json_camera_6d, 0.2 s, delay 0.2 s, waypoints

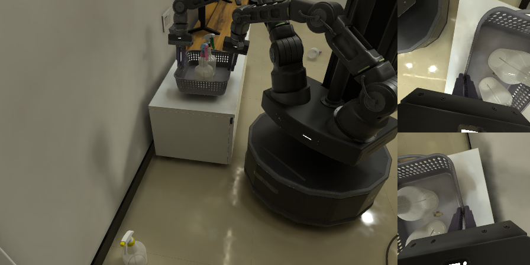R -87 -331 1370, -3 87 49, -98 -12 16, 9. L 154 -308 1334, -9 63 77, -97 -21 7, 6. Camera 1072, -2 -77 -64
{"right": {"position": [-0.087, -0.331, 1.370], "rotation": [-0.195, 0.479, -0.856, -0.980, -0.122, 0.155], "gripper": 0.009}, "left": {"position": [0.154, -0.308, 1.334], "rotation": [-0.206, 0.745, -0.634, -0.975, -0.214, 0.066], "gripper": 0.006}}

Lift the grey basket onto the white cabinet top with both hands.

{"right": {"position": [-0.089, -0.319, 1.380], "rotation": [-0.187, 0.485, -0.854, -0.981, -0.138, 0.137], "gripper": 0.000}, "left": {"position": [0.154, -0.296, 1.342], "rotation": [-0.206, 0.746, -0.633, -0.975, -0.212, 0.068], "gripper": 0.000}}
